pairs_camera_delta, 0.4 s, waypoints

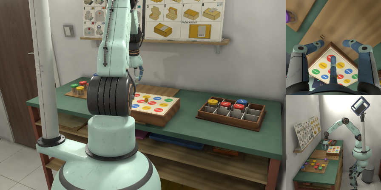R -48 -78 1312, 0 87 50, 97 12 -21, 56, tips 0 -36 147, 31 18 147, -31 18 147. Base. Camera 535, -5 -93 -37

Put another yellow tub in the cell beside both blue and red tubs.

position x=-142 y=-9 z=+53 rotation rx=+1.6 ry=-0.4 rz=+1.3 grip=+1 index index_x=+1 index_y=+1 index_z=-1 middle middle_x=-1 middle_y=+1 middle_z=-1 | base forward=+0 left=+0 turn_left=+0.0
